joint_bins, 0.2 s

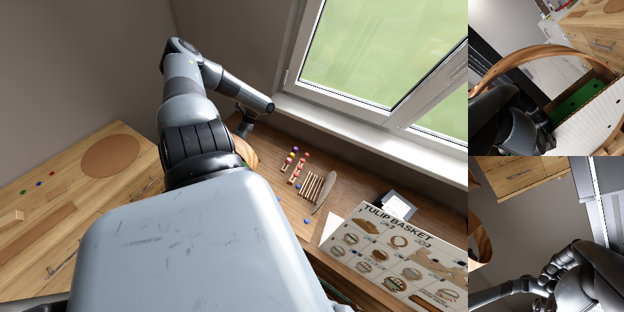R joints 1 31 -47 90 144 -84 134, 249 51 245, 27 81 53, -95 30 3, 18, tips 17 30 123, 25 64 124, 6 64 125, -13 40 67. L joints -6 94 -31 98 116 -88 -148, 239 515 209, -8 -6 -99, 80 59 -10, 0, tips 16 -40 124, 24 -55 125, 6 -55 124, -14 -43 57. Torso joints 810. Base. Head 71 55. Camera 74 68 814, 19 54 -82, 95 -33 0

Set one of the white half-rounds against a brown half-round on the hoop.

128 128 128 127 128 128 128 48 128 128 128 128 128 128 128 128 128 128 128 128 127 127 127 130 126 130 129 0 128 128 128 128 128 128 128 128 128 128 128 128 128 128 128 128 128 128
